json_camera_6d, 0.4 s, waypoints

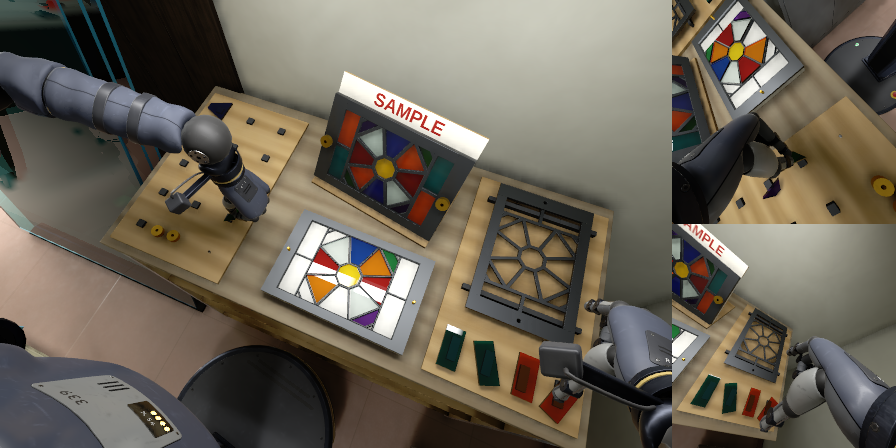R 289 147 429, 3 42 91, 54 -77 34, 72, tips 15 -12 123, 15 106 124, 6 44 74, -10 40 66, -21 39 60. L -204 -22 740, -44 19 88, -79 -55 -28, 0, tips 14 -39 125, 17 -51 126, 6 -45 63, -10 -42 56, -22 -41 51. Base. Camera 708, -3 -42 -91
{"right": {"position": [0.289, 0.147, 0.429], "rotation": [-0.841, -0.482, 0.247, 0.541, -0.769, 0.341], "gripper": 0.072, "thumb": [0.015, -0.012, 0.123], "index": [0.015, 0.106, 0.124], "middle": [0.006, 0.044, 0.074], "ring": [-0.010, 0.040, 0.066], "little": [-0.021, 0.039, 0.060]}, "left": {"position": [-0.204, -0.022, 0.740], "rotation": [-0.429, 0.816, -0.386, -0.790, -0.546, -0.277], "gripper": 0.000, "thumb": [0.014, -0.039, 0.125], "index": [0.017, -0.051, 0.126], "middle": [0.006, -0.045, 0.063], "ring": [-0.010, -0.042, 0.056], "little": [-0.022, -0.041, 0.051]}, "base": [0.000, 0.000, 0.000]}

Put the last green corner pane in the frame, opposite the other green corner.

{"right": {"position": [0.289, 0.147, 0.429], "rotation": [-0.841, -0.482, 0.248, 0.541, -0.769, 0.341], "gripper": 0.072, "thumb": [0.015, -0.012, 0.123], "index": [0.016, 0.106, 0.124], "middle": [0.006, 0.044, 0.074], "ring": [-0.010, 0.041, 0.066], "little": [-0.021, 0.039, 0.060]}, "left": {"position": [-0.201, -0.022, 0.729], "rotation": [-0.472, 0.788, -0.395, -0.772, -0.586, -0.247], "gripper": 0.000, "thumb": [0.016, -0.051, 0.121], "index": [0.018, -0.041, 0.122], "middle": [0.006, -0.045, 0.063], "ring": [-0.010, -0.042, 0.056], "little": [-0.022, -0.041, 0.051]}, "base": [0.000, 0.000, 0.000]}
